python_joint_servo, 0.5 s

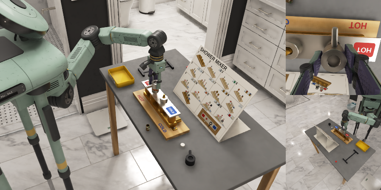R joints -29 105 75 103 71 101 119, 651 -199 156, 0 0 -100, 29 96 0, 40. Torso joints 620. Base. Camera -196 -948 1022, 55 54 -64, 70 -71 0
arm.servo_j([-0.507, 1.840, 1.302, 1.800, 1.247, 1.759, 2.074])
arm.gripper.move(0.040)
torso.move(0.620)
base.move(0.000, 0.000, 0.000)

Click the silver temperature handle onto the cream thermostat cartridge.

arm.servo_j([-0.507, 1.839, 1.303, 1.799, 1.247, 1.759, 2.075])
arm.gripper.move(0.051)
